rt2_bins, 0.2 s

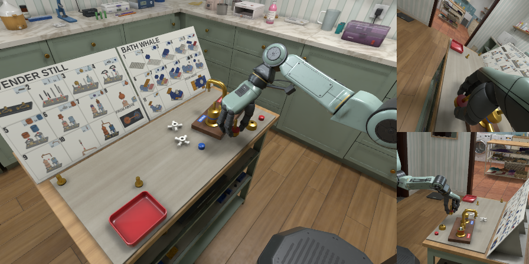R 548 60 79, 0 -1 -100, 40 92 -1, 27, tips 20 32 148, 31 78 150, 7 79 149, -13 52 67. Base. Camera 264 590 561, 49 -58 -65, -74 -67 4

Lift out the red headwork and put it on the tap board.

0 125 136 108 129 127 132 227 128 128 128 128 128 128 128 128 128 128 128 128 128 128 128
